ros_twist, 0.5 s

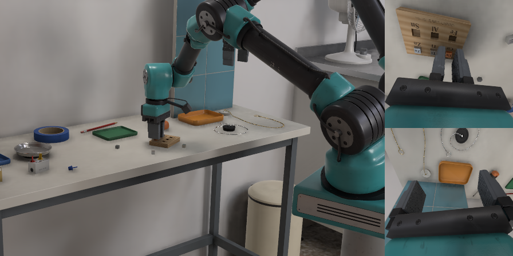R 636 -337 242, 0 0 -100, 0 100 0, 94. L 726 7 34, -1 0 -100, -14 99 0, 16. Camera -407 1624 622, 50 -82 -27, -85 -53 4

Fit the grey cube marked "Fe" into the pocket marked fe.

right_twist: {linear: {x: 0.000, y: 0.000, z: 0.000}, angular: {x: 0.00, y: 0.00, z: 0.00}}
right_gripper: {position: 0.094}
left_twist: {linear: {x: 0.054, y: 0.085, z: 0.027}, angular: {x: 0.00, y: 0.00, z: -0.02}}
left_gripper: {position: 0.024}
